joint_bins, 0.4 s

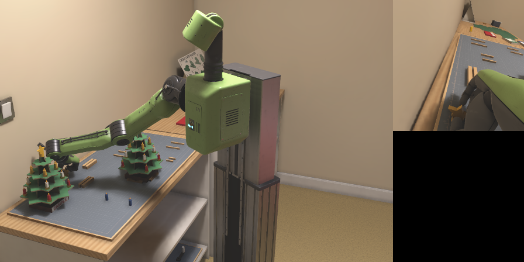R joints 25 44 47 -96 139, 363 -666 30, 11 -32 -94, -94 -33 0, 13, tips 18 27 106, 18 66 107, 6 43 75, -10 40 66. Torso joints 735. Base. Camera 940 1090 949, -55 -74 -38, -80 60 -1

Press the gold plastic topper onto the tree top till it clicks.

128 128 127 129 128 15 128 132 128 129 125 128 128 128 128 128 128 128 128 128 128 128
